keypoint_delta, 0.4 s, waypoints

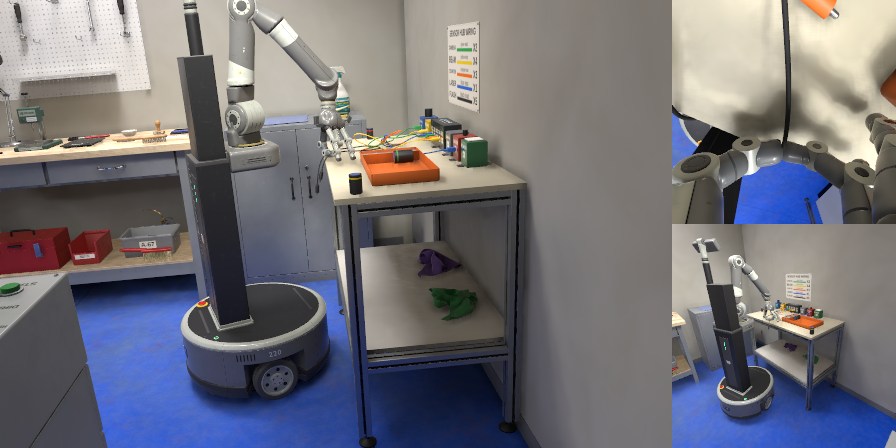R -47 395 2120, -1 99 -17, 55 -13 -82, 0, tips 0 -12 158, 30 98 175, 0 6 159, -30 94 176. Base. Camera 1274, -2 30 95, 100 8 0

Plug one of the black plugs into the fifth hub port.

R530442504497500503495500502t500515491i500497501m500477484r500500500 B500500500
